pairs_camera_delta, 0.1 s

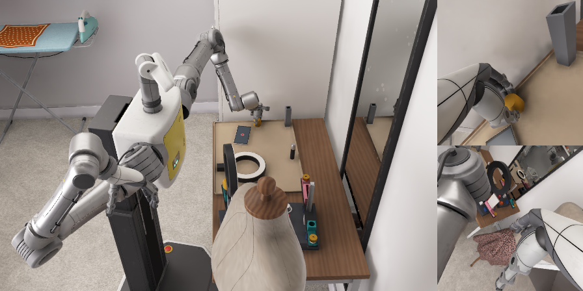R -246 166 1264, -5 88 48, 88 -19 43, 104, tips 9 -10 133, 25 112 135, 7 113 135, -11 113 131. L 205 -132 2401, 4 76 65, -25 64 -73, 30, tips 15 -26 133, 26 -73 135, 7 -73 135, -11 -43 69. Base. Camera 1515, -4 -76 -65

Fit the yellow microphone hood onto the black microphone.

R: position x=+0 y=+0 z=+0 rotation rx=+0.1 ry=+0.0 rz=+0.0 thumb thumb_x=+0 thumb_y=+0 thumb_z=+0 index index_x=+0 index_y=+0 index_z=+0 middle middle_x=+0 middle_y=+0 middle_z=+0 ring ring_x=+0 ring_y=+0 ring_z=+0 | L: position x=+0 y=-5 z=-5 grip=-15 thumb thumb_x=+2 thumb_y=-21 thumb_z=-6 index index_x=-1 index_y=+10 index_z=-3 middle middle_x=+0 middle_y=+11 middle_z=-4 ring ring_x=+0 ring_y=+0 ring_z=-3 | base forward=+0 left=+0 turn_left=+0.0
